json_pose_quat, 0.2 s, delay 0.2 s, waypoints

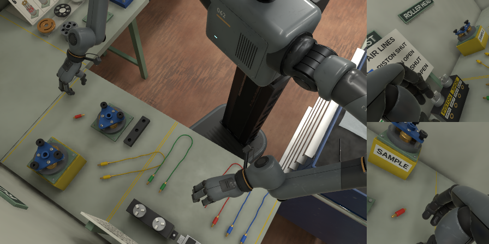R 559 -392 982, 0 0 -100, 100 6 0, 40, tips 17 19 124, 26 75 125, 6 75 124, -13 40 67. L 448 261 1071, 37 -9 -93, -84 39 -37, 36, tips 17 -21 124, 26 -73 125, 6 -73 125, -13 -40 67. Camera 597 357 2023, -24 -32 -92, -78 62 -1
{"right": {"position": [0.559, -0.392, 0.982], "rotation": [0.001, 0.687, 0.727, 0.000], "gripper": 0.040, "thumb": [0.017, 0.019, 0.124], "index": [0.026, 0.075, 0.125], "middle": [0.006, 0.075, 0.124], "ring": [-0.013, 0.040, 0.067]}, "left": {"position": [0.448, 0.261, 1.071], "rotation": [0.132, -0.532, 0.825, -0.140], "gripper": 0.036, "thumb": [0.017, -0.021, 0.124], "index": [0.026, -0.073, 0.125], "middle": [0.006, -0.073, 0.125], "ring": [-0.013, -0.040, 0.067]}}

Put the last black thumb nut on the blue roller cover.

{"right": {"position": [0.584, -0.465, 0.946], "rotation": [0.001, 0.587, 0.810, 0.002], "ring": [-0.013, 0.040, 0.066]}, "left": {"position": [0.448, 0.262, 1.071], "gripper": 0.035, "index": [0.026, -0.072, 0.124], "middle": [0.006, -0.072, 0.124], "ring": [-0.013, -0.041, 0.066]}}
